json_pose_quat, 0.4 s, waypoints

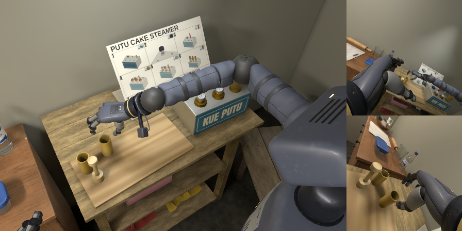R 646 -21 130, 34 12 -93, 72 61 33, 54, tips 15 12 124, 24 82 125, 6 82 125, -10 40 66, -22 39 60. L 350 292 400, 22 -92 -32, -97 -18 -15, 96, tips 15 12 123, 21 -106 124, 4 -106 125, -13 -107 122, -28 -104 102. Camera 133 315 859, 38 -54 -75, -80 -59 2
{"right": {"position": [0.646, -0.021, 0.130], "rotation": [0.128, 0.424, 0.887, 0.127], "gripper": 0.054, "thumb": [0.015, 0.012, 0.124], "index": [0.024, 0.082, 0.125], "middle": [0.006, 0.082, 0.125], "ring": [-0.010, 0.040, 0.066], "little": [-0.022, 0.039, 0.060]}, "left": {"position": [0.350, 0.292, 0.400], "rotation": [0.321, 0.596, -0.553, 0.486], "gripper": 0.096, "thumb": [0.015, 0.012, 0.123], "index": [0.021, -0.106, 0.124], "middle": [0.004, -0.106, 0.125], "ring": [-0.013, -0.107, 0.122], "little": [-0.028, -0.104, 0.102]}}

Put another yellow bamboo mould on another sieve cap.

{"right": {"position": [0.650, -0.016, 0.124], "rotation": [0.130, 0.416, 0.890, 0.131], "gripper": 0.055, "index": [0.024, 0.081, 0.125], "middle": [0.006, 0.081, 0.125], "little": [-0.021, 0.039, 0.060]}, "left": {"position": [0.350, 0.292, 0.401]}}
